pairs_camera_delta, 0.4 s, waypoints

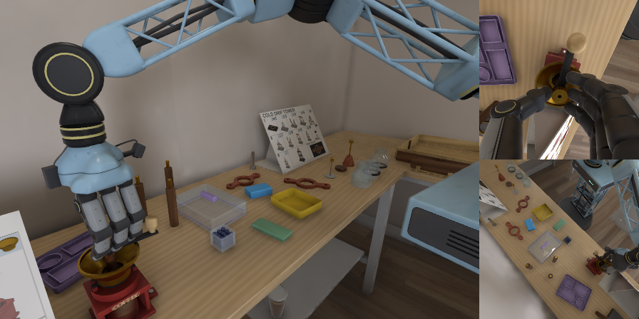R -240 137 465, 1 94 34, 82 19 -55, 25, tips 0 -24 176, 30 20 178, 0 24 179, -30 21 178. Camera 467, -1 -94 -34

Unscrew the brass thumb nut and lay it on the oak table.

position x=+0 y=+0 z=+0 rotation rx=-0.4 ry=-39.4 rz=-14.1 grip=-4 thumb thumb_x=+0 thumb_y=+1 thumb_z=+0 index index_x=+0 index_y=+0 index_z=+0 middle middle_x=+0 middle_y=-3 middle_z=-1 ring ring_x=+0 ring_y=+0 ring_z=+0
